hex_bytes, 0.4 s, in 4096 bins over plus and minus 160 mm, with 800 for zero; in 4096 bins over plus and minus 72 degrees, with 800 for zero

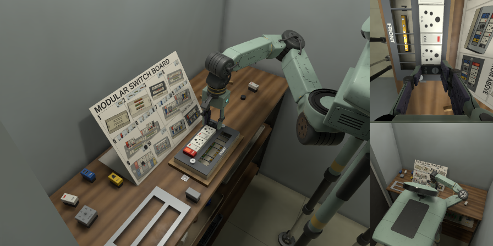R 115 687 735, 0 100 0, -82 0 57, 44. Base. Camera 1566, 1 69 73, 100 -1 0

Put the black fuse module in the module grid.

8027F58B0800800800BA0800800800
